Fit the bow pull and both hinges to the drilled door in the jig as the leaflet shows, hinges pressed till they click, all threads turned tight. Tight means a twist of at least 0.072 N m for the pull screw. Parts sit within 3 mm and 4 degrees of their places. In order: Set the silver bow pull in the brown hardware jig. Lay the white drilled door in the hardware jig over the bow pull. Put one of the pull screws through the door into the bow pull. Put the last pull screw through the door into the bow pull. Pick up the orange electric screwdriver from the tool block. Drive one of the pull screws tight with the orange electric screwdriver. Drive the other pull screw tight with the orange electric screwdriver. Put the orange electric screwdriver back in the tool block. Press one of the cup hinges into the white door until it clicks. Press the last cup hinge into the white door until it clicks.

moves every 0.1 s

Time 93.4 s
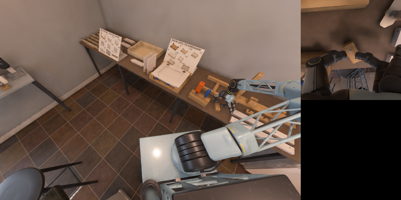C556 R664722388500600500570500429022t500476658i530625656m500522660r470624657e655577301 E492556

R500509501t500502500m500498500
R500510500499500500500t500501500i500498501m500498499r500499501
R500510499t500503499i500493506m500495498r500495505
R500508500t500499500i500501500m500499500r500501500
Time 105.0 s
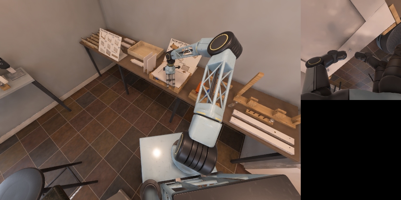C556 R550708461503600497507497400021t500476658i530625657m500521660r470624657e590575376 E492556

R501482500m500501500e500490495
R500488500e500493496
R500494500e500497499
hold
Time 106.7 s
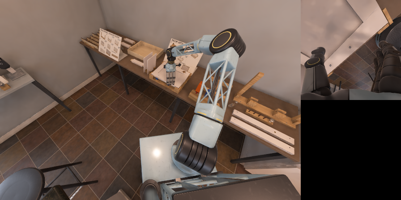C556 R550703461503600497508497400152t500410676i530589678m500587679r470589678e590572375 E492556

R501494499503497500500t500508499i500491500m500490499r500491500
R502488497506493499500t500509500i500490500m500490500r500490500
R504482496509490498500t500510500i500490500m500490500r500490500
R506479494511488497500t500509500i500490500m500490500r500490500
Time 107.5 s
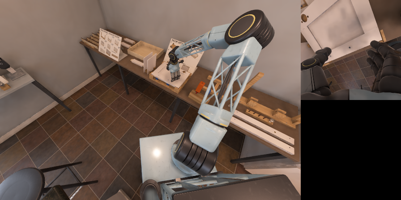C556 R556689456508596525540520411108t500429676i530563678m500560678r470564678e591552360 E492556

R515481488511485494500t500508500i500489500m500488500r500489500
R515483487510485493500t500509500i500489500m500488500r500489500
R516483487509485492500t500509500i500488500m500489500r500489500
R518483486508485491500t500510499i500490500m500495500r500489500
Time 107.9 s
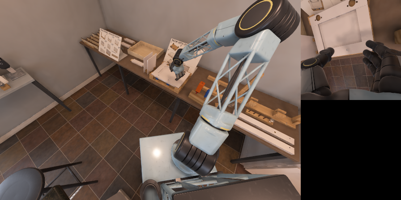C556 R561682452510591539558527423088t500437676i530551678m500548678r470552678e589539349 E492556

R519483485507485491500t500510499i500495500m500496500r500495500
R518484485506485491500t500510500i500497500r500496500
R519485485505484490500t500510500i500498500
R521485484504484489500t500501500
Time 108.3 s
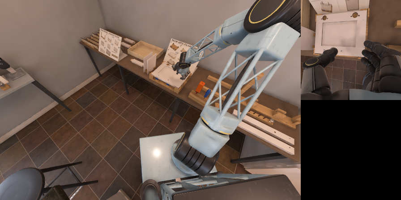C556 R569675446512586550577523441074t500448676i530546678m500545678r470546678e585530339 E492556

R522485484503484489500t500503500i500496500m500497500r500496500
R522486484502484489500t500502500i500499500m500500501r500499500
R523487484501484489500t500501500m500499500
R523488483500484489500t500504500i500499500m500499500r500499500
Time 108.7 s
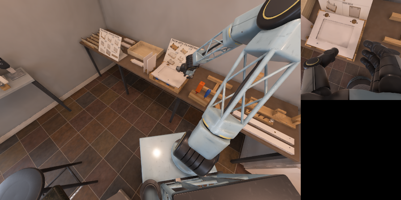C556 R579669439513582556593510465070t500450676i530544678m500544678r470544678e585523329 E492556

R523488483498485489500t500501500i500501500m500501500r500501500
R522489484497485490500m500501500
R521490485496485490500t500502500
R518493488496488492500
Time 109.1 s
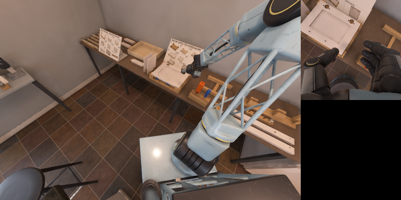C556 R588664432513582556599494486069t500452676i530544678m500544678r470544678e580518321 E492556

R512495492497492495500e482493495
R508497493497494496500e484495497
R509497493497494496500e483496498
R508496495498494496500e494497497
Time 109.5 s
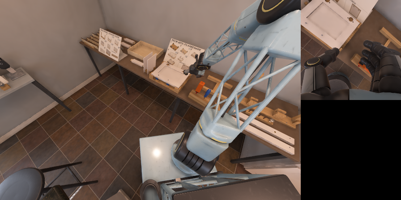C556 R592662429512583554599489495068t500453676i530544678m500544678r470544678e573515320 E492556

R507497496498495497500e509499493
R508498495497495497500e519501491
R507499495497495497500e521502491
R506498496497495497500e522502490
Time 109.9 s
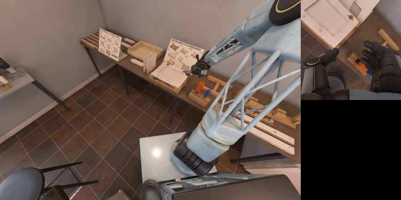C556 R595662427512585552599484503068t500453676i530544678m500544678r470544678e578515316 E492556

R508498494497494497500e524503489
R511498493496492497500e526504488
R512498492494490496500e529506487
R513498491493489496500e532508486
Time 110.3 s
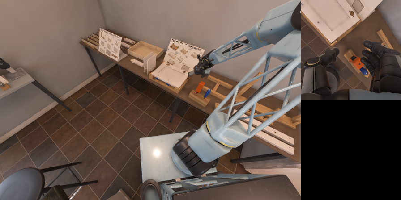C556 R599660424511588547597480516068t500453676i530544678m500544678r470544678e588517311 E492556

R515498490491488495500e534510486
R517498490490487496500e536512487
R516499490489486496500e537515488
R517501490488485497500e536517492
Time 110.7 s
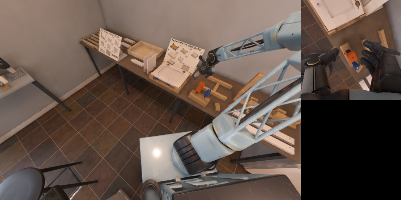C556 R605660419508593536590478538068t500453676i530544678m500544678r470544678e602521306 E492556

R516503490487485497500e534519496
R515504492487485498500e532520501
R513506493487485499500
R511509494487486499500
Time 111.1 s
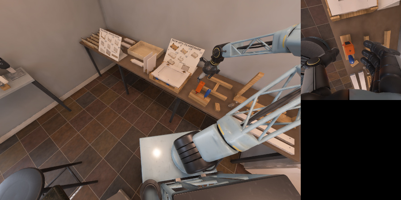C556 R611662416504598520579485560068t500453676i530544678m500544678r470544678e615529305 E492556

R509512495487487500500
R507512496488489500500
R505512498490490500500
R503511499492492500500
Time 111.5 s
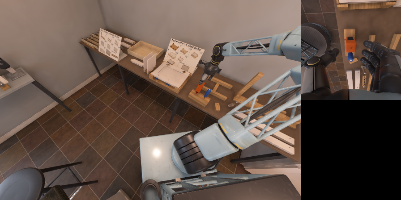C556 R614667414501600505568495573068t500453676i530544678m500544678r470544678e623538311 E492556

R502508499495495500500
R501505499497497500500
hold
hold
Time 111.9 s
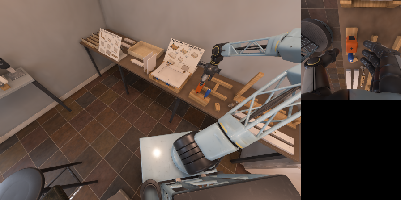C556 R614668413501600501565499576068t500453676i530544678m500544678r470544678e625541313 E492556

hold
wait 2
R500503500
R500506500
R499513500500499500500
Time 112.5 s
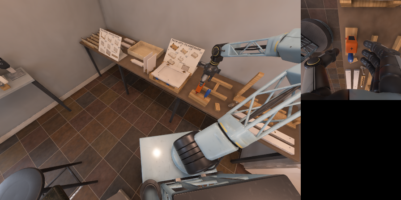C556 R614670413501600501565498576068t500453676i530544678m500544678r470544678e626542314 E492556

R499519500
R499526499
R500529500t500502500i500498500m500498500r500498500
R500528499500499500500t500505500i500495500m500495500r500495500e505512512
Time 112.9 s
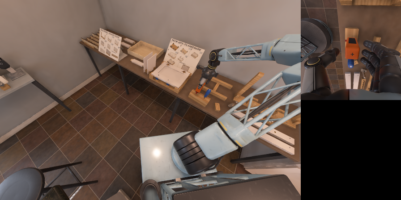C556 R614679413501600501565499576068t500453676i530544678m500544678r470544678e628546318 E492556

R500525500m500495500r500495500e504510511
R500520499500500500500t500505500i500495500m500495500r500495500e503509509
R499516500i500498500m500498500r500498500e503508507
R500510500t500513498i500494499m500493499r500493499e501505504
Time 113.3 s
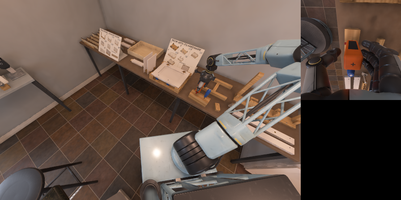C556 R614689413501600501564499577057t500458676i530539678m500539678r470539678e630550322 E492556

R500506500t500501500i500499500m500499500r500499500
Rt500499500
Rt500497500m500502500
Rt500502500i500498500m500498500r500498500
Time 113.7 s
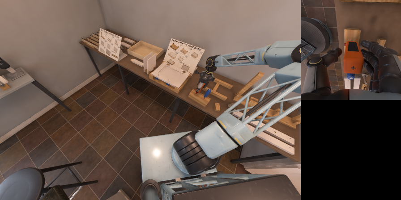C556 R614690413501600501564499577053t500461676i530537678m500537678r470537678e630551322 E492556

Rt500505500i500495500m500495500r500495500
Rr500495500
Rt500505500i500495500m500495500r500495500
Rt500505500i500495500m500500499r500495500
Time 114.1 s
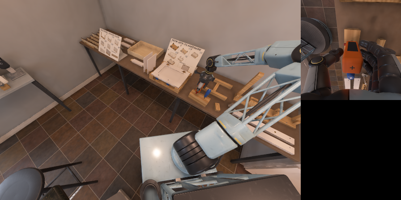C556 R614690413501600501564499577044t500466676i530532678m500533678r470532678e630551322 E492556

Ri500495500m500501500r500495500
Rt500504500i500495500r500495500
Rt500504500i500495500r500495500
Rt500504500i500495500r500495500
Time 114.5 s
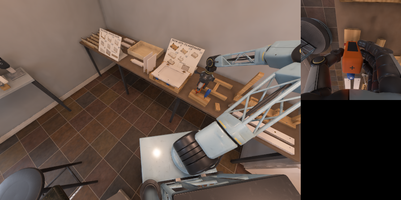C556 R614690413501600501564499577041t500470676i530526678m500535678r470526678e630551322 E492556

Rt500499500i500495500r500495500
Rt500499500i500501500r500495500
Ri500501500r500495500
Rr500494500
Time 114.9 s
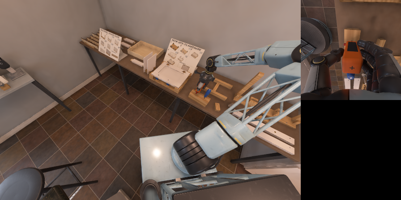C556 R614690413501600501564499577042t500469676i530526678m500535678r470520678e630551322 E492556

Rr500494500
Rr500494500
Rr500494500
Rr500494500
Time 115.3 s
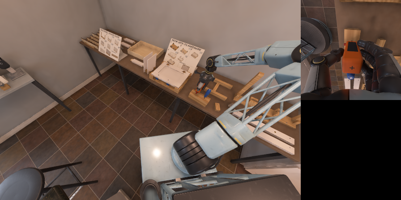C556 R614690413501600501564499577042t500469676i530526678m500535678r470514679e630551322 E492556

Rr500493499
Rr500493499
Rt500511497i500493498m500493499r500494497
Rt500519494i500489497m500489498r500492496
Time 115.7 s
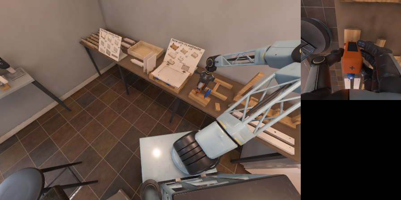C556 R614690413501600501564499577038t500472675i530524678m500533678r470507677e630551322 E492556

Rt500517495r500494497
Rt500518494m500488497r500495498
R500497500t500520492i500494498m500484496r500494497
R500494500t500519492
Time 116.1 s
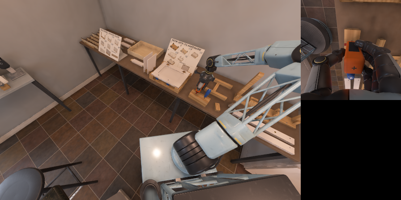C556 R614690413501600501564499577036t500475675i530520677m500534678r470504675e630551322 E492556

R500487500t500522491i500492498m500481495r500492497
R500482500t500525489i500490497m500479494r500491497
R500476500t500526489i500490497m500477494
R499474499t500529487i500490497m500475493
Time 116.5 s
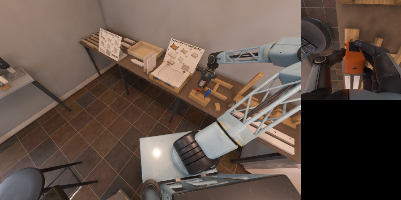C556 R614682413501600501564499577035t500476674i530517676m500535679r470500674e629548319 E492556

R499473499r500496499
R500473499i500490497m500472492r500496499
R500474501
R500476500
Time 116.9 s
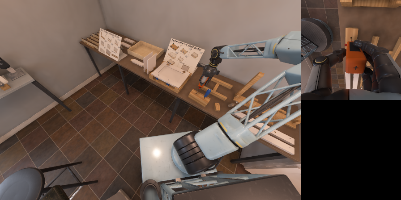C556 R614672413501600501564499577035t500477674i530515676m500536679r470499674e627543315 E492556

R500482500
R500488500e495494497
R500494500t500528487i500492497m500471491r500497499e497496500
Re499498500
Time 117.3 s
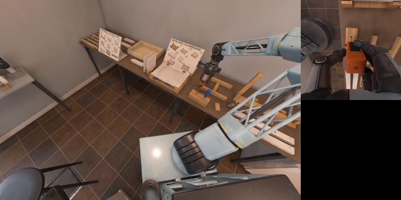C556 R614668413501600501564499577035t500477674i530515676m500536679r470499675e625541313 E492556

hold
hold
R497494502
R494488504
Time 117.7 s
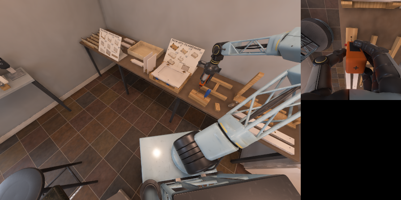C556 R613666414501600501564499577035t500477674i530515676m500536679r470499675e625541313 E492556

R488480508
R480474513500499500500
R470472521m500470490r500498499
R463475526501499500500
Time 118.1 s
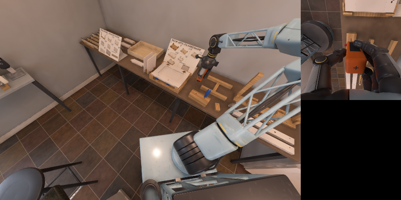C556 R604656421501600501563499577035t500478674i530515676m500536679r470499675e621538316 E492556

R458480530e481498524
R456484531500499500500e480500528
R454488532500499500500
R454492532501499500500
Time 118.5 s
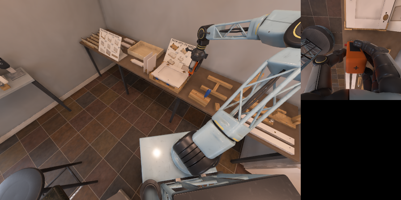C556 R586651434501600501562499578035t500478674i530515676m500536679r470500675e613539327 E492556

R455494532i500493497r500499500
R455495532501499500500
R454498533501499500500
R454500532501499500500
